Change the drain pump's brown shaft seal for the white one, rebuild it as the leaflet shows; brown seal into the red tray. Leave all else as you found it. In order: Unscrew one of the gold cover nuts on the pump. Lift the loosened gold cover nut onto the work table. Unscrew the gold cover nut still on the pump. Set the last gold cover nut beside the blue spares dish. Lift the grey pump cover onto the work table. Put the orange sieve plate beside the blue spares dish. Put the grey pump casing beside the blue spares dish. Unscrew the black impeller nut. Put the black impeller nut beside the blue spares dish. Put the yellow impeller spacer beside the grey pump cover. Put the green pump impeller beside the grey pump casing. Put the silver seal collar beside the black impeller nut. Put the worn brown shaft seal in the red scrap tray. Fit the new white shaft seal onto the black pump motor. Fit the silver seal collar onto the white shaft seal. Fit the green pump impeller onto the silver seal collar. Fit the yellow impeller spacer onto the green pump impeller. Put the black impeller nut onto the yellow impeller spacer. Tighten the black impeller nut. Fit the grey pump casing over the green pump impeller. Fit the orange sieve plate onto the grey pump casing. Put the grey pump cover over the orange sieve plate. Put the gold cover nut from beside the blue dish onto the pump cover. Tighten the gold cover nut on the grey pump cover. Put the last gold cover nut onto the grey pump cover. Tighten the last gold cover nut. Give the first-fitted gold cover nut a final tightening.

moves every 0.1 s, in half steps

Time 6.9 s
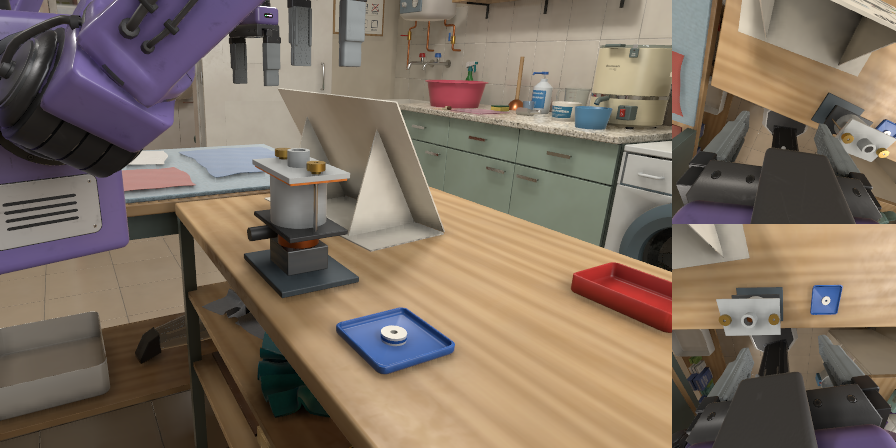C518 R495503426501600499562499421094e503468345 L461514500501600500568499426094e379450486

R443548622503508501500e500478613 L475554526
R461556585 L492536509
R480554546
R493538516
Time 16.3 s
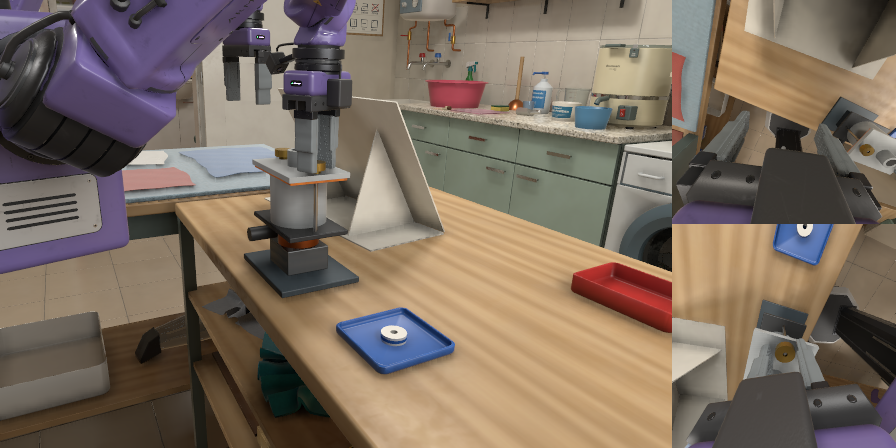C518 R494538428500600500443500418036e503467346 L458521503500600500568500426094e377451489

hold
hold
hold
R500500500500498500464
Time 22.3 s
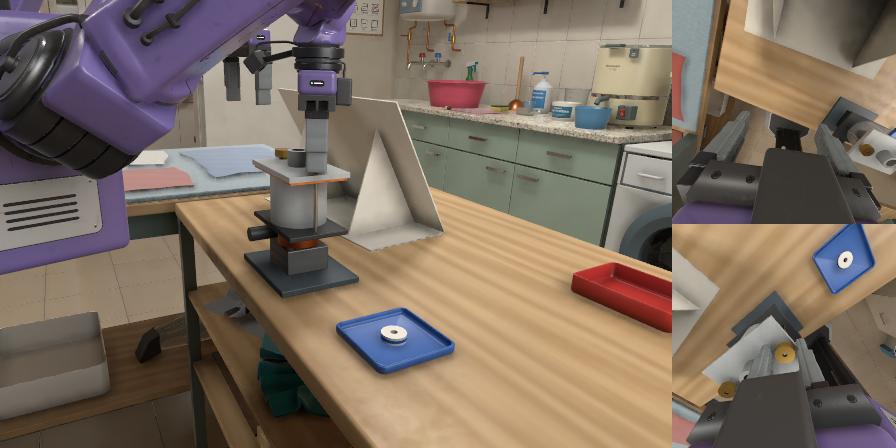C518 R494538428500600500490500400036e507473345 L458521503500600500568500426094e377451489

R500500500502648499500
R500500500500608500500
R500498500500560500500
Re498496501
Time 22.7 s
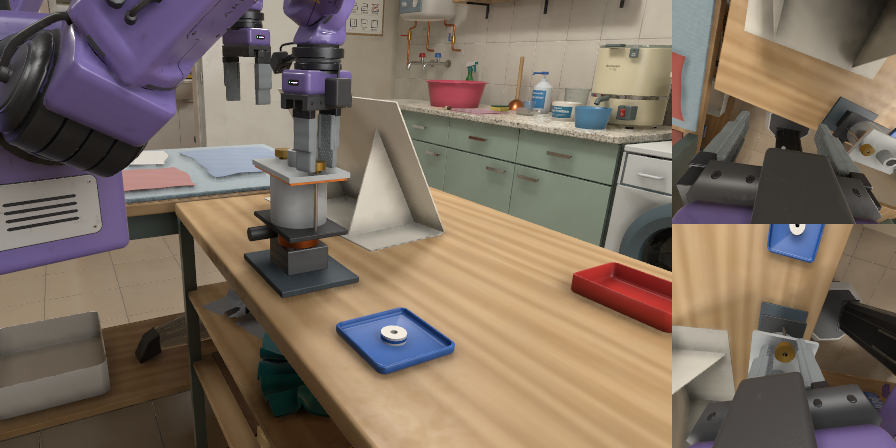C518 R494538428500600500437500422036e502466346 L458521503500600500568500426094e377451489

hold
hold
hold
hold
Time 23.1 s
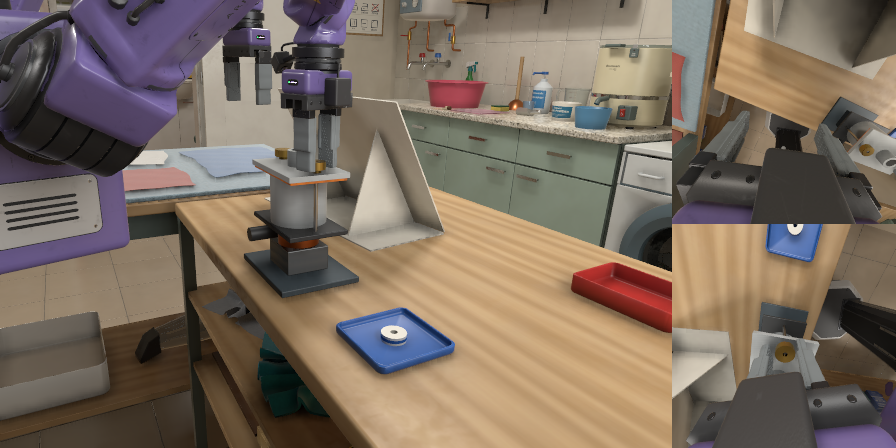C518 R494538428500600500436500423036e502466346 L458521503500600500568500426094e377451489

R500500500500496500464
R500500500500488500500
R501500502500446500500
R501500502500400500500e526536497
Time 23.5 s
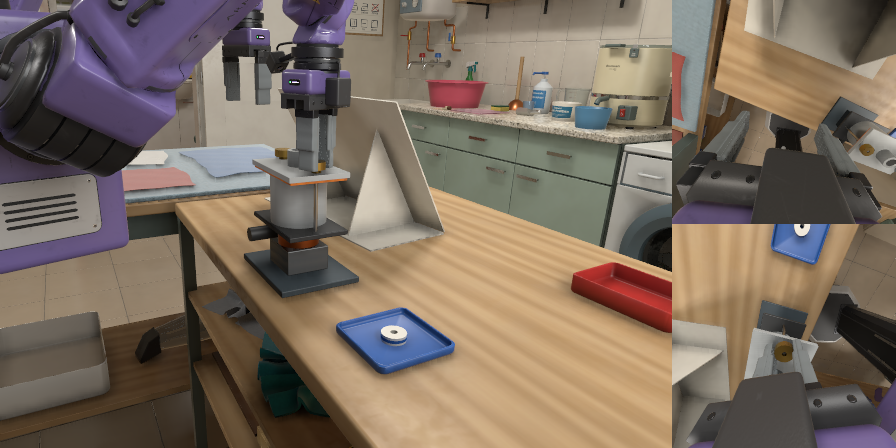C518 R494538428500600500448500414025e502467346 L458521503500600500568500426094e377451489

R501500502500364500500
R501500502500348500500e535552496
R501500502500344500500
R501500502500344500500e531552498
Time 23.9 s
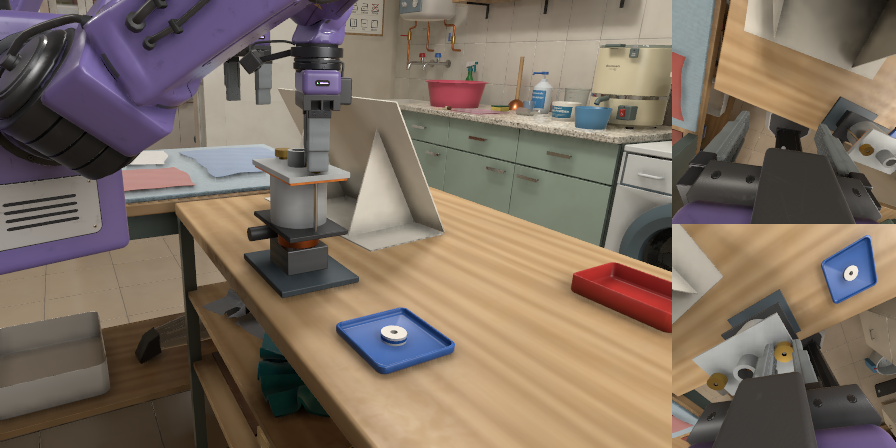C518 R494538428500600500529500404025e507474345 L458521503500600500568500426094e377451489

R501500502500342500500
R501500502500342500500
R501500502500342500500e522544502
R501500502500342500500
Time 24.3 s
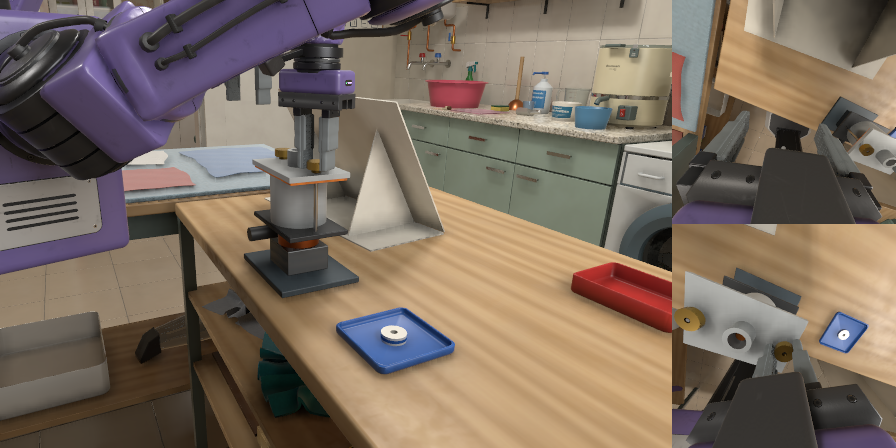C518 R494538427500600500593500462025e511481345 L458521503500600500568500426094e377451489

R501500502500342500500e519544505
R501500502500342500500
R501500502500344500500e516542507
R501500502500342500500
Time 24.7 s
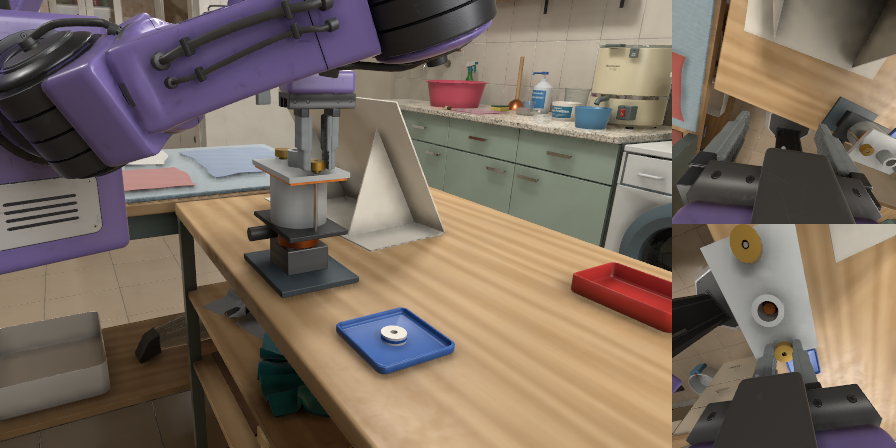C518 R494538427500600500588500548025e514488346 L458521503500600500568500426094e377451489

R501500502500342500500
R501502502500342500500e513540506
R501502502500344500500
R500502500500344500500e511540507
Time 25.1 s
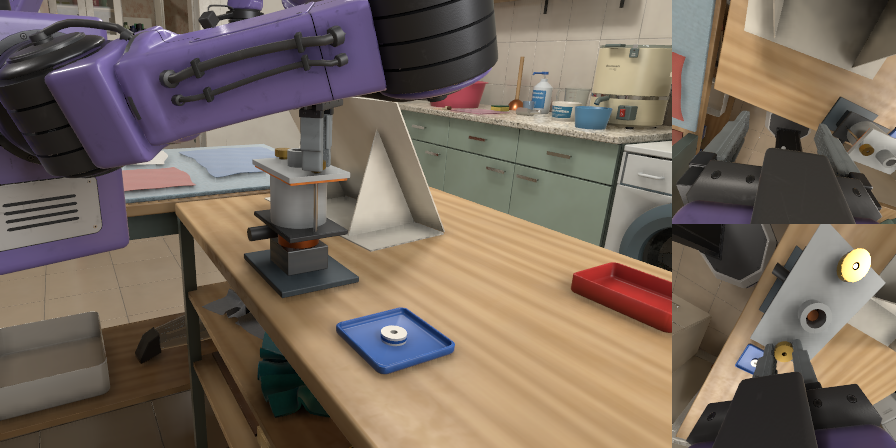C518 R494537428500600500518500598025e516494347 L458521503500600500568500426094e377451489

R500502500500344500500
R500502500500344500500e509540511
R500502500500344500500
R500502500500342500500e508544514
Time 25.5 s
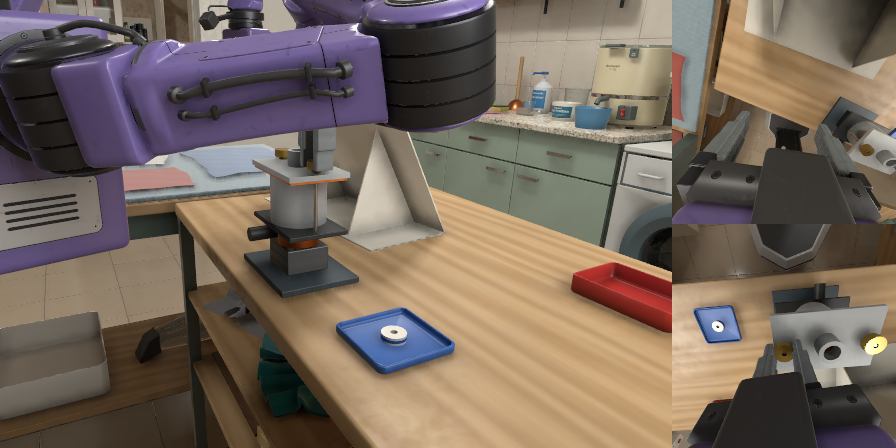C518 R494537428500600500435500576025e518500349 L458521503500600500568500426094e377451489

R500502500500342500500
R500502500500342500500e506546515
R500502500500344500500
R500502500500352500500e505546520
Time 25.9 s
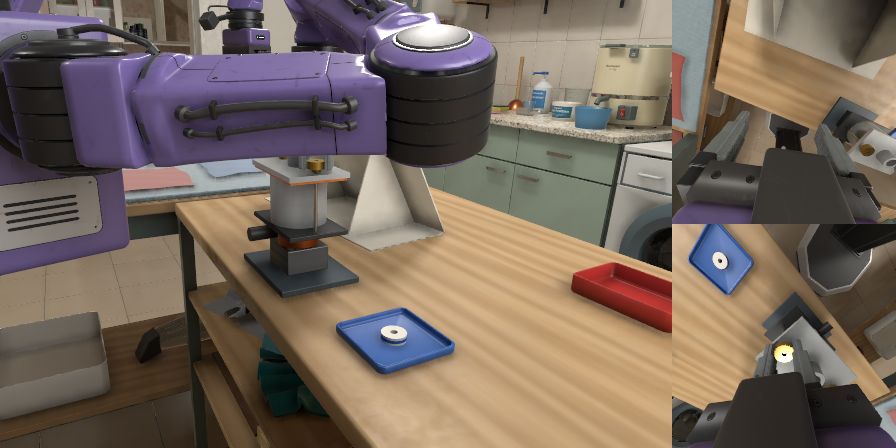C518 R494537428500600500400500498025e519507351 L458521503500600500568500426094e377451489

R502502499500394500500
R502502499500440500511
R502502499500480500500
R500502500500506500500
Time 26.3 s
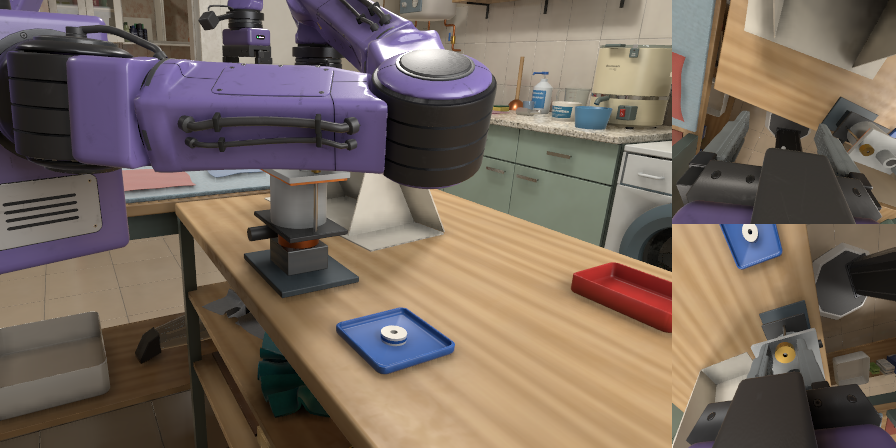C518 R495538427500600500407500462036e519511352 L458521503500600500568500426094e377451489

R498500501500550500500
R498500501500594500500
R498498501500628500500e498466488
R500498500500644500500
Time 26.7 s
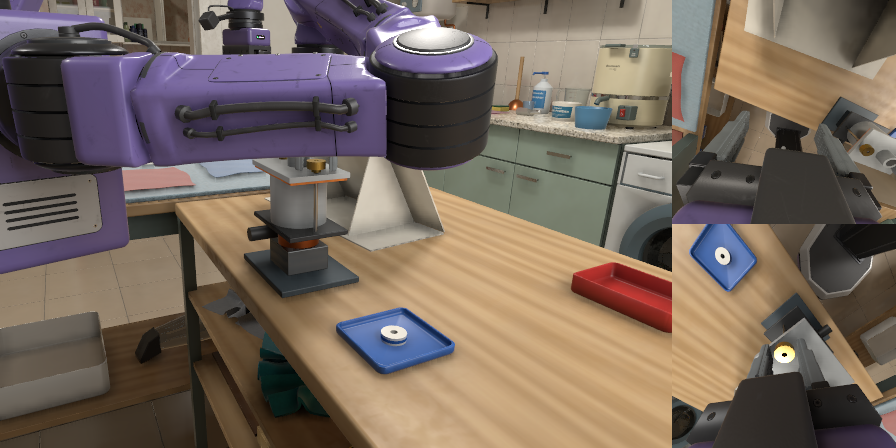C518 R494538428500600500401500512036e519508351 L458521503500600500568500426094e377451489

R500498500500648500500
R501500502500648500500e494462490
R500500500500648500500
R500500500500648500500
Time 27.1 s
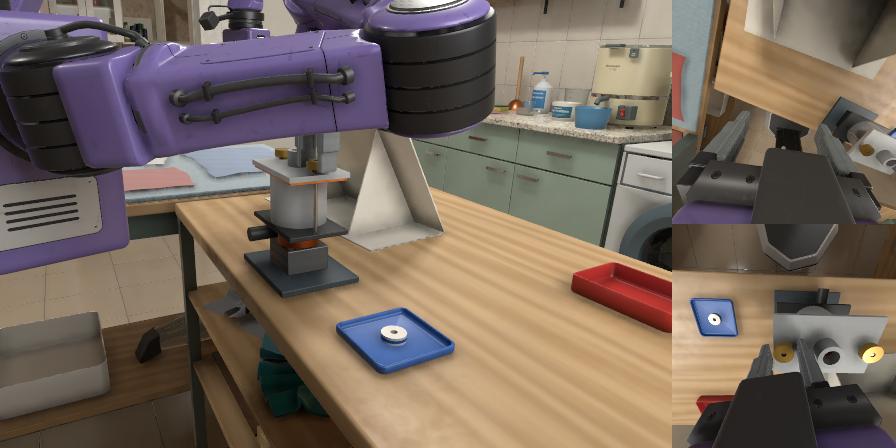C518 R494538428500600500443500582036e518501349 L458521503500600500568500426094e377451489

R500498500500648500500e492464491
R500498500500648500500
R500500500500648500500
R500500500500648500500e491466492
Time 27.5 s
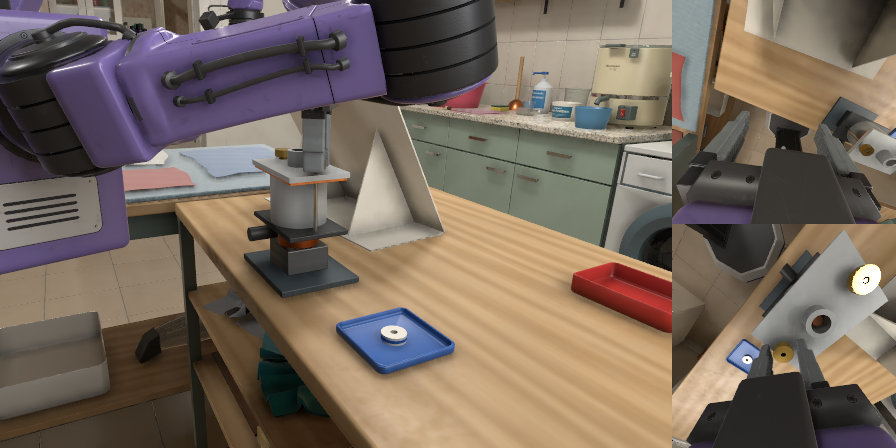C518 R494538428500600500524500597036e516495348 L458521503500600500568500426094e377451489

R500500500500648500500
R499498498500648500500e490470494
R501498497500648500500
R499500498500640500500
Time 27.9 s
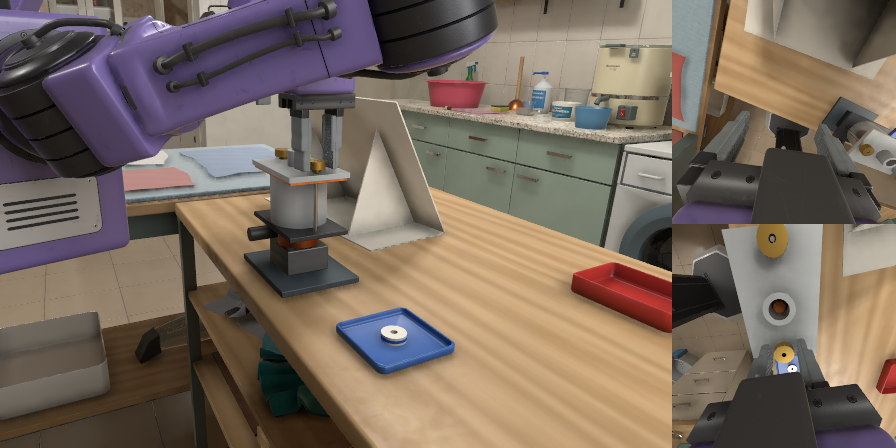C518 R494538428500600500588500547036e515490346 L458521503500600500568500426094e377451489

R500500500500602500500
hold
hold
hold
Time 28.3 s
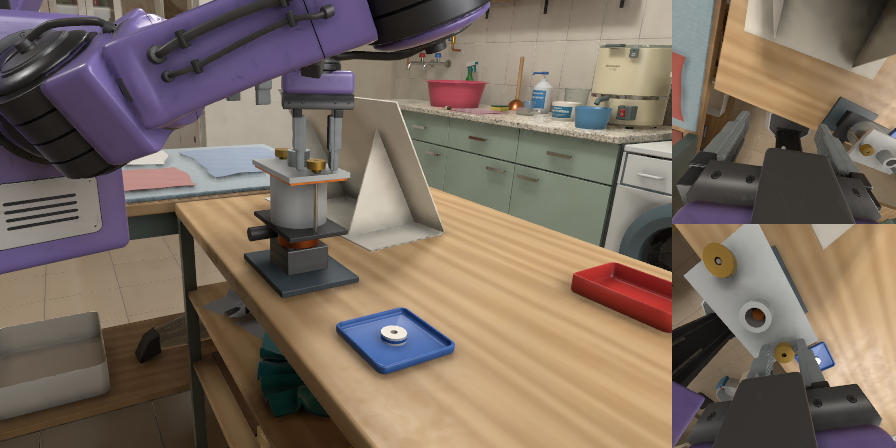C518 R494538428500600500599500515036e513486346 L458521503500600500568500426094e377451489

hold
R500500500500500500500
R500500500500500500464
R500500500500498500500
R500500500500470500500e505514501
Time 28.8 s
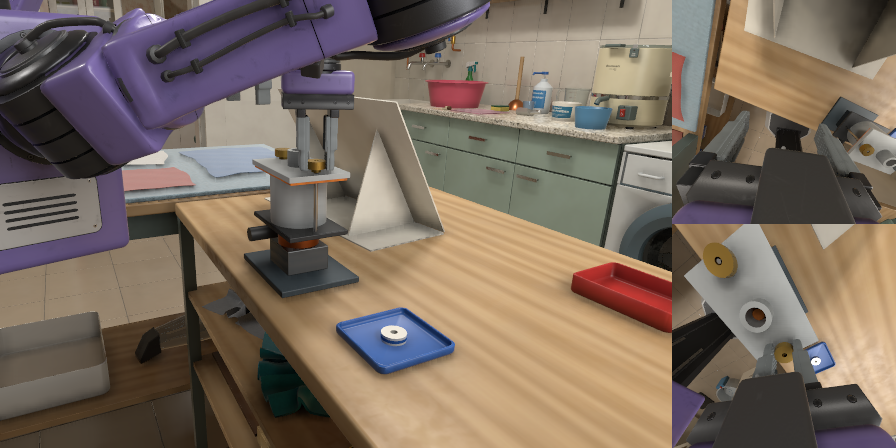C518 R494538428500600500599500515026e513486346 L458521503500600500568500426094e377451489

R501500502500426500500
R501500502500382500500
R501500502500358500500e514538508
R501500502500350500500
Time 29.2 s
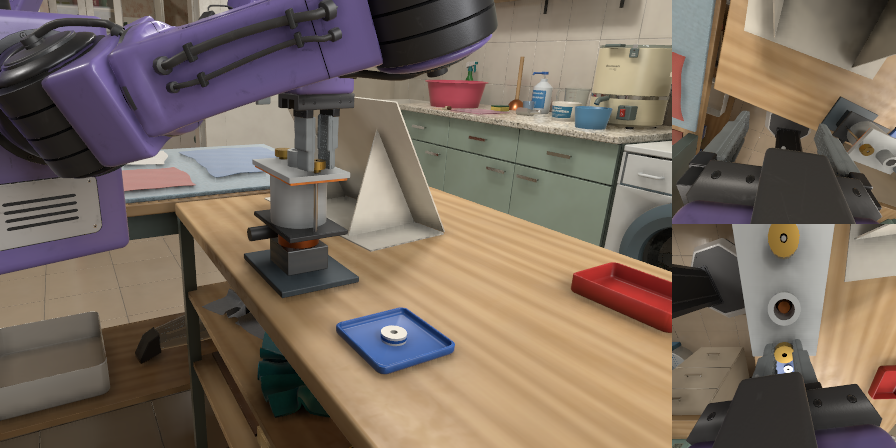C518 R494538428500600500571500570026e515490347 L458521503500600500568500426094e377451489

R501500502500348500500
R501500502500348500500e511536507
R501500502500348500500
R501498502500348500500e510540510
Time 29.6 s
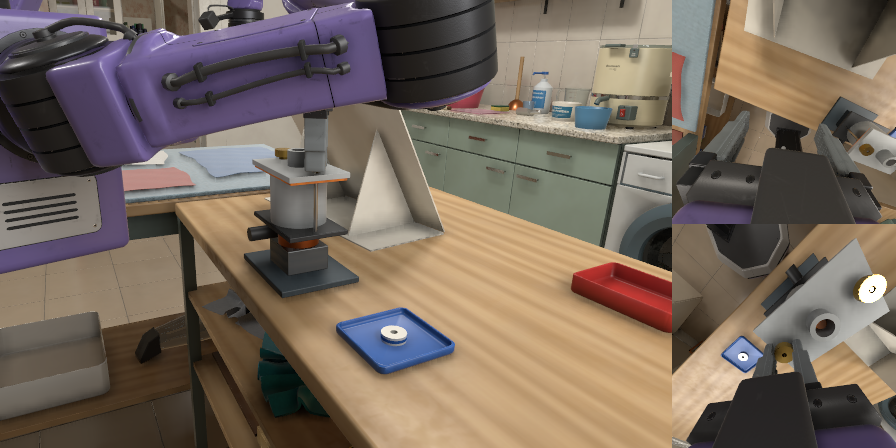C518 R494538428500600500493500600026e517496348 L458521503500600500568500426094e377451489

R501498502500348500500
R501496502500346500500
R501496502500346500500e508538509
R501496502500346500500
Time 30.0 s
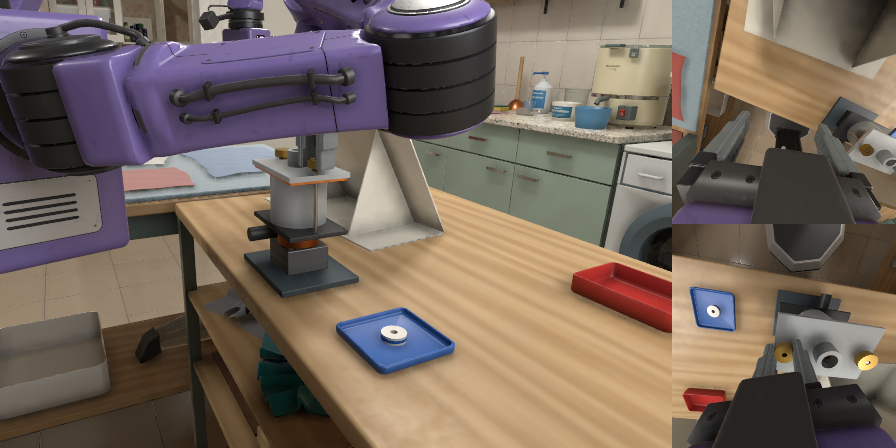C518 R494537428500600500419500559026e518502350 L458521503500600500568500426094e377451489

R501496502500348500500e506542515
R501496502500374500500
R502498499500420500500
hold
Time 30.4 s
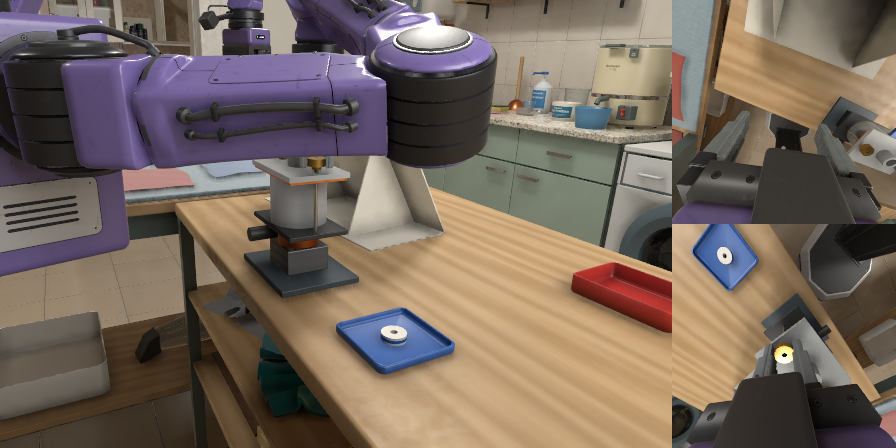C518 R494537428500600500400500498026e519507352 L458521503500600500568500426094e377451489

hold
R500500500
hold
R500496500
R503476501
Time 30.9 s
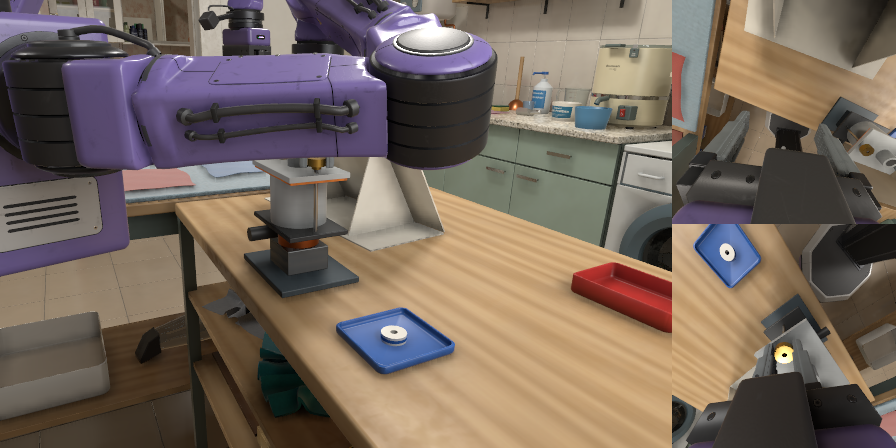C518 R494537428500600500400500496026e519508352 L458521503500600500568500426094e377451489

R509456504500506500500
R534446515502530499500
R562454529502560499500
R590490541500594500500e500484521
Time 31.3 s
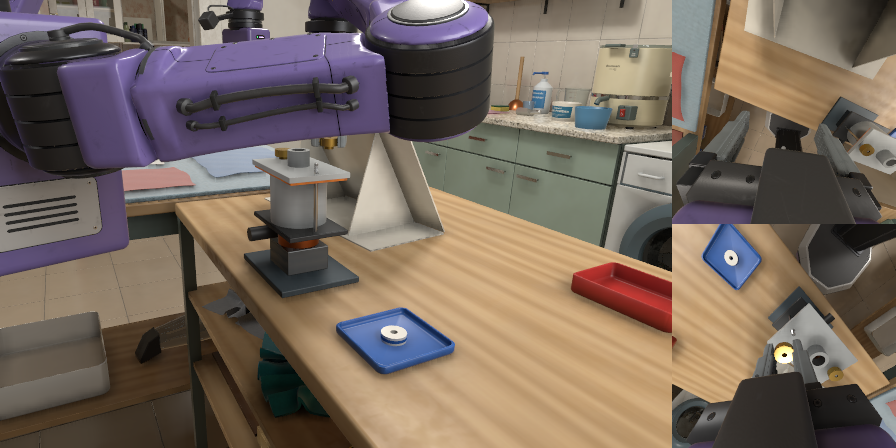C518 R500529430500600500401500515026e518502353 L458521503500600500568500426094e377451489

R606528548500618500500
R603566547500634500500
R591590543501640497500
R574606534501640497500e504532511
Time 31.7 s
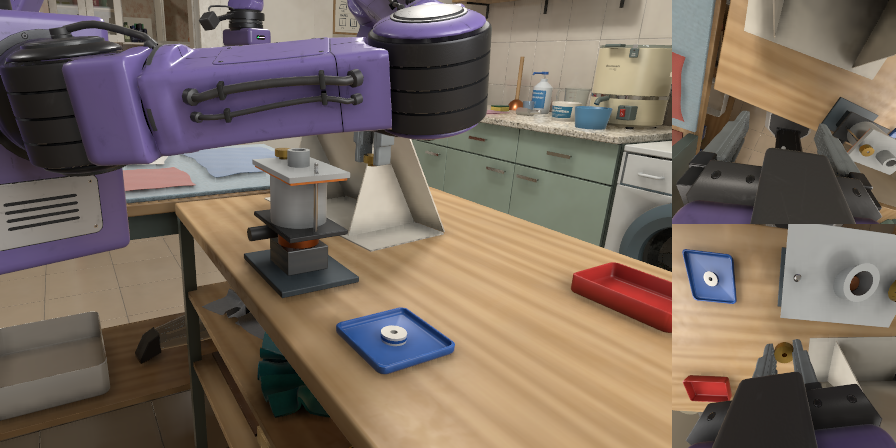C518 R517539438499600499437500578026e519503356 L458521503500600500568500426094e377451489

R560616528501640497500e503534510
R547628522501640497500e503538505
R538636518501640497500e502536508
R528640512501630497500e503538505
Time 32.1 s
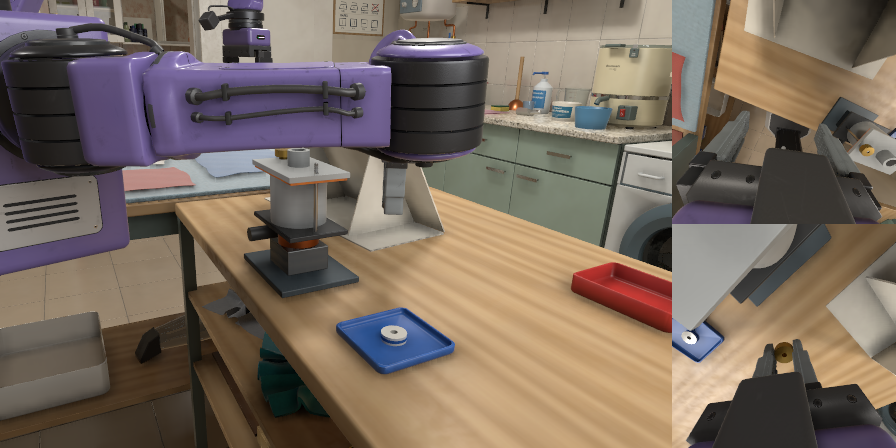C518 R525560442500600499511501599026e519508358 L458521503500600500568500426094e377451489

R518638508502614499500e500542504
R509618504502578499500e499542503
R503592501502542499500
R500562500502516499500
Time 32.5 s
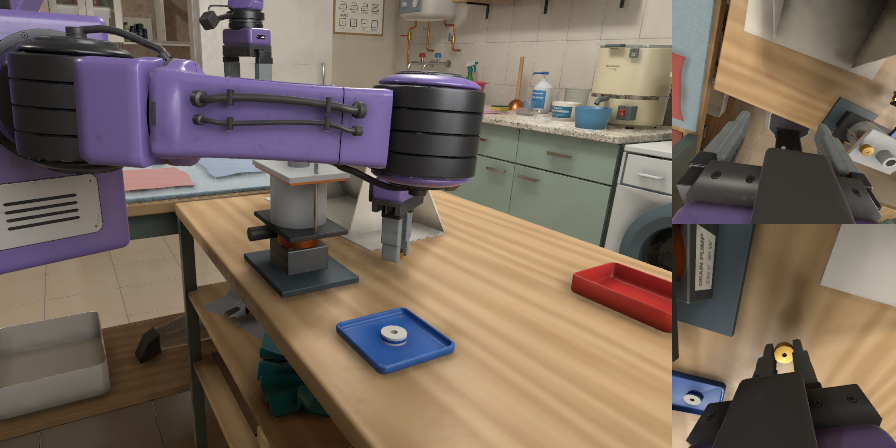C518 R527578442500600500551500586026e519515359 L458521503500600500568500426094e377451489

R497542499
R498522501
hold
R500504500
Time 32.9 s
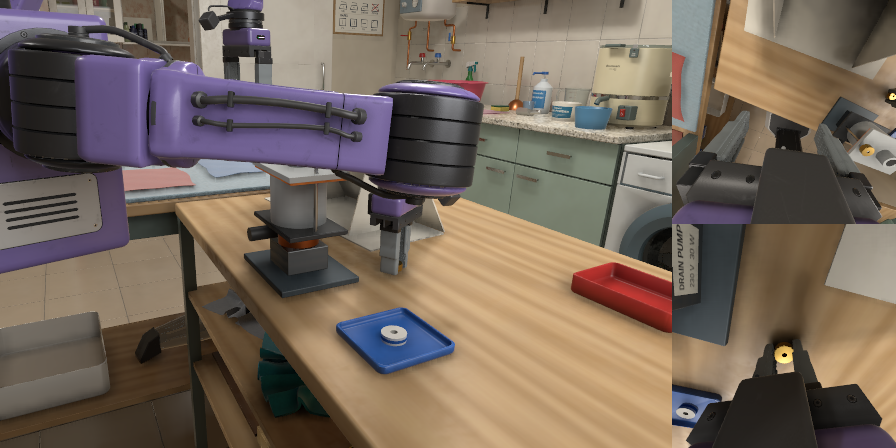C518 R526582442500600500552500585026e519517359 L458521503500600500568500426094e377451489

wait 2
R500500500500500500513
hold
R500500500
hold
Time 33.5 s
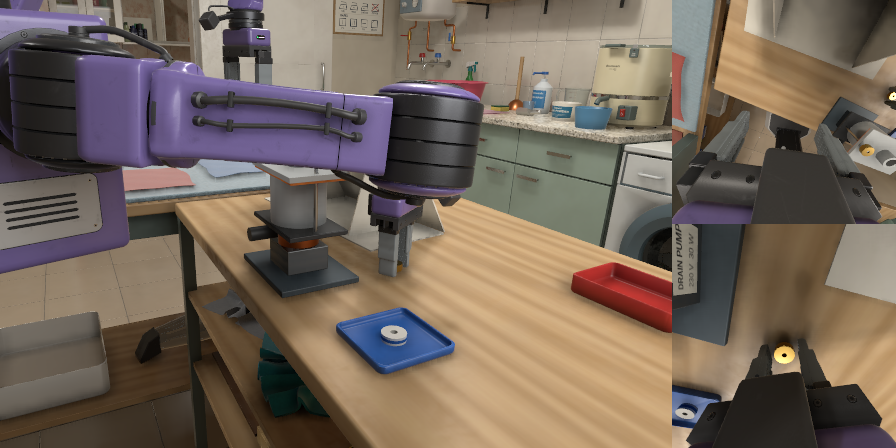C518 R526582442500600500552500585039e519517359 L458521503500600500568500426094e377451489

R500486500
R500460500
R496422500500524500500
R488382502500564500500e500440500
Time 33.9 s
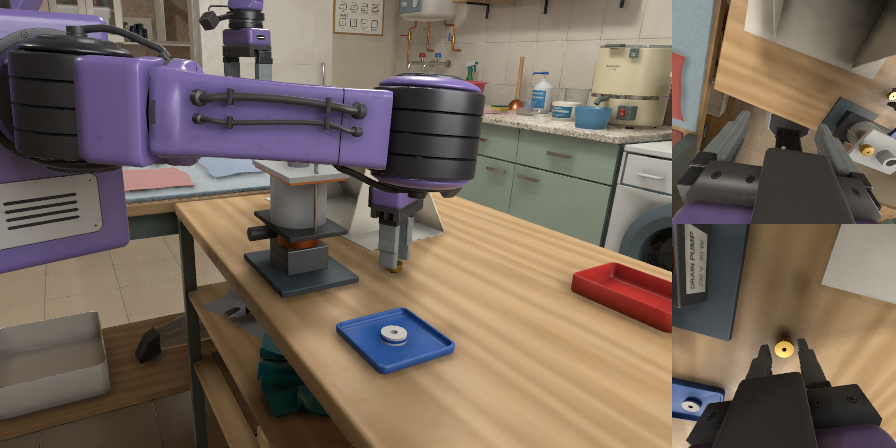C518 R526577442500600500554500584039e519514359 L458521503500600500568500426094e377451489

R478360506500604500500e498426501
R467354507498630501500e494416506
R458360510498642501500e489408513
R447370512498646501500e483402514
